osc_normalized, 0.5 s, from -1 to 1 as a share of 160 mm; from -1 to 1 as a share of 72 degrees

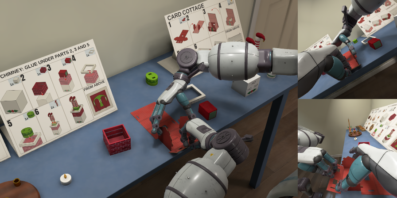R 707 -37 71, -64 20 -74, 26 97 4, 119, tips 31 -6 153, 33 151 143, 6 121 155. L 626 -35 50, 37 -3 -93, -93 5 -37, 0, tips 22 -46 153, 30 -62 155, 6 -64 154. Base. Camera -2 645 1021, 60 -47 -64, -61 -79 0

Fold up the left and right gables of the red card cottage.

[0.000, 0.000, 0.000, 0.000, 0.000, 0.000, -1.00, 0.000, 0.000, 0.000, 0.000, 0.000, 0.000, 0.000, 0.000, 0.000, 0.009, -0.003, 0.012, 0.003, 0.036, -0.001, 1.00, -0.005, -0.003, 0.004, 0.001, -0.013, 0.003, 0.000, 0.000, 0.000, 0.000, 0.000, 0.000]
